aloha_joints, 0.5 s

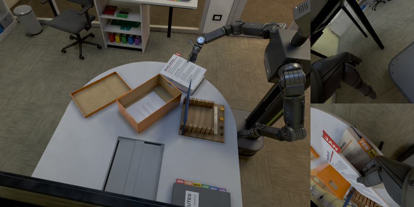R joints 60 44 -81 68 137 -41 93, 617 -145 855, 31 95 8, 10 5 -99, 1, tips 12 32 104, 17 46 105, 3 46 104, -11 44 102, -23 43 91. L joints -26 42 -61 83 -68 -42 124, 107 245 502, 0 0 -100, -100 0 0, 81, tips 13 10 103, 18 -89 104, 3 -90 105, -11 -90 102, -24 -88 86. Torso joints 698. Base. Camera 677 1025 1914, 9 -56 -82, -98 -18 1
[-0.451, 0.742, -1.061, 1.451, -1.195, -0.737, 2.168, 1.00, 0.013, 0.010, 0.103, 0.018, -0.089, 0.104, 0.003, -0.090, 0.105, -0.011, -0.090, 0.102, -0.024, -0.088, 0.086, 1.043, 0.767, -1.409, 1.188, 2.382, -0.717, 1.616, 0.01, 0.012, 0.032, 0.104, 0.017, 0.046, 0.105, 0.003, 0.046, 0.104, -0.011, 0.044, 0.102, -0.023, 0.043, 0.091, 0.698, 0.000, 0.000, 0.000]

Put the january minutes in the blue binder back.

[-0.451, 0.742, -1.061, 1.450, -1.196, -0.737, 2.168, 1.00, 0.013, 0.010, 0.103, 0.018, -0.089, 0.104, 0.003, -0.090, 0.105, -0.011, -0.090, 0.102, -0.024, -0.088, 0.086, 1.209, 0.764, -1.615, 1.252, 2.181, -0.685, 1.919, 0.02, 0.012, 0.031, 0.105, 0.017, 0.047, 0.105, 0.003, 0.047, 0.104, -0.011, 0.045, 0.102, -0.023, 0.044, 0.091, 0.698, 0.000, 0.000, 0.000]
